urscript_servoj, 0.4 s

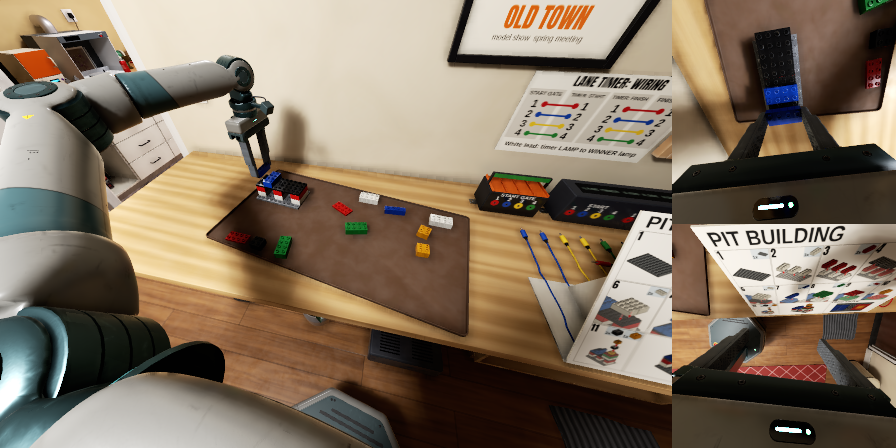R joints -6 118 23 118 -58 89 -144, 415 -436 253, 0 0 -100, 0 -100 0, 128. L joints 109 61 -106 83 99 -91 -67, 625 511 105, 0 0 -100, -100 -5 0, 62. Torso joints 652. Base. Head 23 46. Camera 129 32 499, 64 27 -72, 39 -92 0
servoj([-0.1006, 2.0667, 0.3989, 2.0678, -1.0068, 1.5610, -2.5209]) # right
rq_move(0) # right
servoj([1.8944, 1.0661, -1.8538, 1.4441, 1.7267, -1.5894, -1.1607]) # left
rq_move(131) # left
set_torso([0.652])
set_base([0.000, 0.000, 0.0000])
set_head([0.4025, 0.7945])

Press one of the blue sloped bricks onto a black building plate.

servoj([-0.1012, 2.0657, 0.3981, 2.0694, -1.0084, 1.5597, -2.5199]) # right
servoj([1.8750, 1.0698, -1.8782, 1.4538, 1.7222, -1.5460, -1.1580]) # left
rq_move(151) # left
set_torso([0.653])
set_base([0.000, 0.000, -0.0004])
